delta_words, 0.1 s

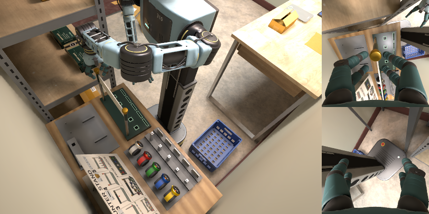R -25 1118 896, 30 79 -53, -88 45 17, 112, tips 19 -66 131, 19 66 131, -19 66 131, -19 -66 131. L -229 747 636, 0 100 0, 89 0 45, 31, tips 19 24 131, 19 -23 131, -19 -23 131, -19 23 131. Base. Camera 1880, 8 85 52, 100 -9 0

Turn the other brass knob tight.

R right 0 tipaway 0t500500500i500500500m500500500r500500500 L right 10 down 1 away 9 ccw 39 close 6t500496501i500505500m500505500r500496501
